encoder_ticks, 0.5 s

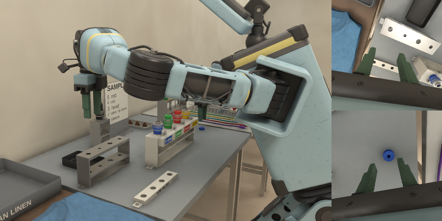R joints 126 83 -113 126 -97 78 -128, 368 -394 63, 0 0 -100, -16 -99 0, 42. L joints 132 47 -92 86 99 -99 40, 556 307 247, 0 0 -100, 1 -100 0, 44. Torso joints 406. Base. Camera 42 1107 501, 32 -91 -26, -94 -33 2
3483,2997,762,3485,944,2938,595,42,3545,2584,999,3025,3179,916,2502,44,406,0,0,2048

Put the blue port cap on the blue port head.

3484,2983,687,3461,906,2872,595,42,3546,2584,1000,3024,3180,915,2501,44,405,0,0,2048
